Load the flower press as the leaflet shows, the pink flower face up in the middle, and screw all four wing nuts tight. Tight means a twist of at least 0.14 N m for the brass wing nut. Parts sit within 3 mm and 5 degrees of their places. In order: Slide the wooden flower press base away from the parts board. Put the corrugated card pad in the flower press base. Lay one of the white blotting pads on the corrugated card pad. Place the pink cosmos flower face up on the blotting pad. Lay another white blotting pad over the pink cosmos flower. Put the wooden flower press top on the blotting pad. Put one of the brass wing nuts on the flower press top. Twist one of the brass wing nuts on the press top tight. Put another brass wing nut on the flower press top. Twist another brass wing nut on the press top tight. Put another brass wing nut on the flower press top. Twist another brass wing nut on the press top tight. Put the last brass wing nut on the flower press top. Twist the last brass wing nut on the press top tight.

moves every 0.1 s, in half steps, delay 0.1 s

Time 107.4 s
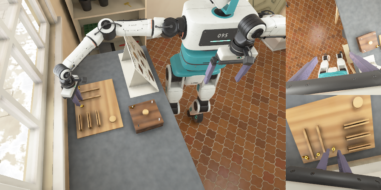C554 R404721392500600500489500401030e454634446 L583651376500600500400500492128e655596395

R499500498
hold
hold
hold
R500520500500494500496
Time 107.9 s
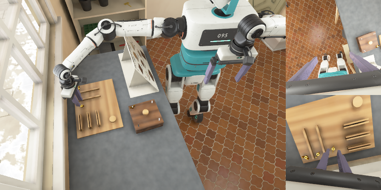C554 R404721392500600500489500401030e454635446 L583651376500600500400500492128e655596395

R499540502502488501500
R499540502
R499530502
R502524501499498502500
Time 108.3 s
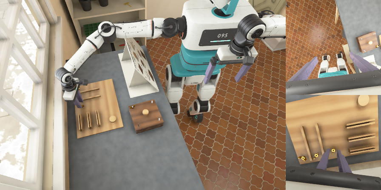C554 R404727392500600500494500400026e454637444 L583651376500600500400500492128e655596395

R500522500
R500514500
hold
hold
